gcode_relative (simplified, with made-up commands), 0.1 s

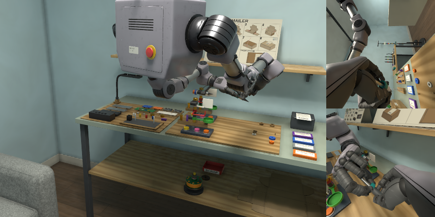R 615 -41 985, -44 27 -86, 65 75 -10, 11, tips 17 32 125, 22 59 125, 5 56 124, -12 43 56, -28 40 51. L 592 -17 997, 52 -69 -50, 59 72 -38, 17, tips 15 -28 124, 22 -61 125, 5 -60 125, -12 -43 56, -28 -40 51. Base. Camera -745 -732 1377, 69 65 -30, 69 -72 2

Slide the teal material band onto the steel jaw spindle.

T1 G91 G1 X0.0 Y0.0 Z0.0 A0.0 B0.0 C0.0 S0.0
T2 G91 G1 X0.5 Y-0.3 Z-0.4 A0.0 B0.0 C0.0 S2.6
